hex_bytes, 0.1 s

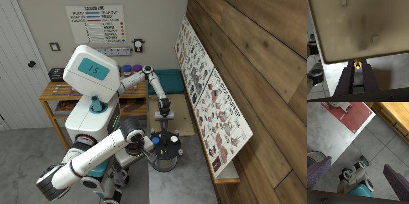R -67 702 378, 0 100 0, -81 0 -58, 128. L 70 1064 915, 1 100 0, 100 -1 5, 18. Base. Camera 1997, 0 66 75, 100 1 0

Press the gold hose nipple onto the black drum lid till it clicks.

80080080080080080000078E7E6705800800800FFF800800800
